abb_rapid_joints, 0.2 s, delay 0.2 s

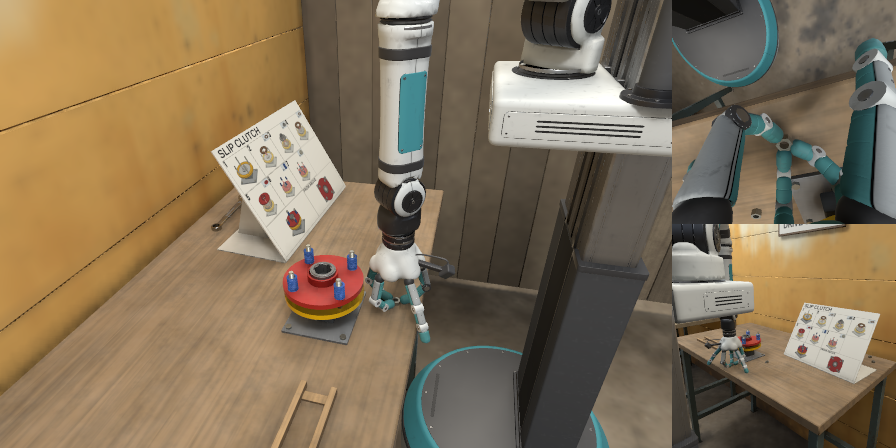R joints -49 59 121 5 0 23, 299 274 0, 0 0 -100, 93 36 0, 15, tips 0 -16 132, 106 -34 135, 9 13 132, -9 13 132, -107 -35 134. Torso joints 893. Base. Camera 189 940 591, 28 -81 -51, -95 -30 -4
MoveAbsJ [-48.8,59.2,120.8,4.6,0.0,23.3], vmax, fine, tool0;
g_MoveTo 15.3;
Set_thumb [0.0,-15.6,132.2];
Set_index [105.9,-34.4,135.0];
Set_middle [9.3,12.6,132.0];
Set_ring [-9.2,12.6,132.1];
Set_little [-106.6,-34.7,134.2];
Set_torso [892.9];
Set_base [0.0,0.0,0.0];

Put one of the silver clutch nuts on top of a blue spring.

MoveAbsJ [-48.7,56.1,122.8,5.3,1.2,22.6], vmax, fine, tool0;
g_MoveTo 12.3;
Set_thumb [0.0,-13.6,131.0];
Set_index [101.6,-32.9,138.3];
Set_middle [8.5,11.9,131.5];
Set_ring [-8.5,11.9,131.6];
Set_little [-99.9,-32.0,139.5];
Set_base [0.0,0.1,0.0];
